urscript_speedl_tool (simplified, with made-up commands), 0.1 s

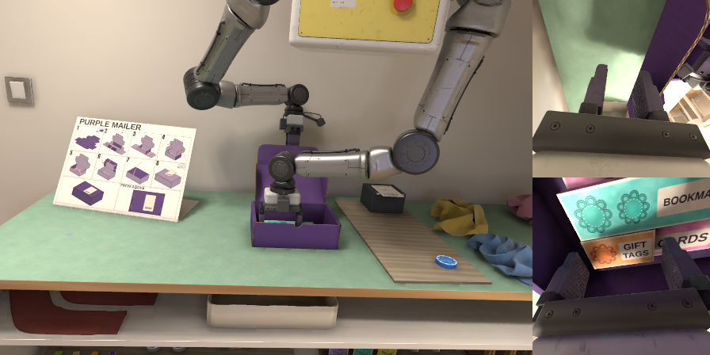R 68 421 935, 1 100 -1, 100 -1 7, 91. L 107 251 1215, 1 97 -25, 6 -25 -97, 34. Base. Camera 466, 2 29 96, 100 -7 0

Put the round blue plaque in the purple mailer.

right: speedl(in_tool([-0.008, 0.030, -0.218, 0.00, 0.00, 0.00]), a=5)
right: rq_move(8)
left: speedl(in_tool([0.000, 0.000, 0.000, 0.00, 0.00, 0.00]), a=5)
left: rq_move(164)
set_base([0.000, 0.000, 0.00])
